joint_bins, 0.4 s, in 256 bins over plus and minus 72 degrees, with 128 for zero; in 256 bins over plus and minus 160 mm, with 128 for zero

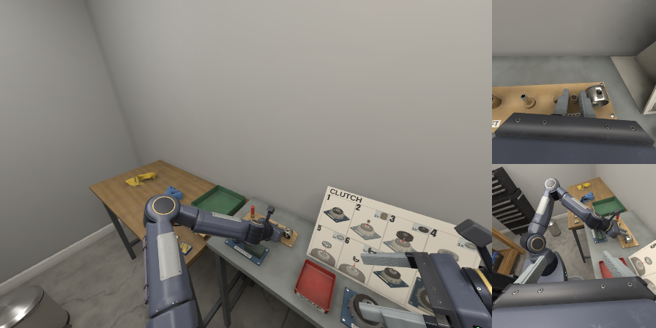R joints -45 -9 -28 107 33 73 109, 310 -58 1226, -3 84 -54, 98 -8 -17, 110. L joints 48 51 58 113 42 -34 83, 596 200 935, 80 -18 -57, -22 -98 0, 20. Torso joints 511. Base. Camera 51 48 1554, 76 46 -46, 52 -86 0

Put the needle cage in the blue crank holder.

128 128 128 128 128 128 128 255 128 128 128 128 128 128 128 0 128 128 128 128
